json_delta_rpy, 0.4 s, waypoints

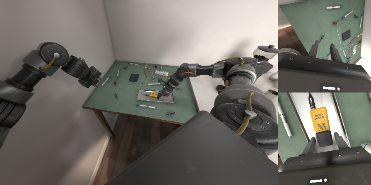R 459 -472 901, 25 25 -94, 70 -71 0, 62. L 639 -66 1105, 40 -32 -86, 20 -88 43, 38. Camera 118 -43 1498, 58 -36 -73, -53 -85 0

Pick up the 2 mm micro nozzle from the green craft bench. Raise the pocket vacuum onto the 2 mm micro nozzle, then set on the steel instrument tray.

{"right": {"position": {"x": -1.5, "y": -1.6, "z": 7.2}, "rotation": {"roll": 0.1, "pitch": -0.1, "yaw": 0.0}, "grip": 0.59}, "left": {"position": {"x": 0.1, "y": 0.1, "z": 0.1}}}
